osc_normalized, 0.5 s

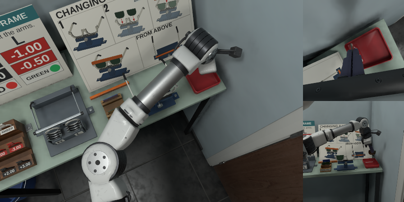R 827 -399 107, 20 -36 -91, -95 13 -27, 1. Camera 505 -101 880, 30 -10 -95, -31 -95 1

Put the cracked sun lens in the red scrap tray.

[-0.010, 0.000, -0.350, 0.000, 0.000, 0.000, 1.00]
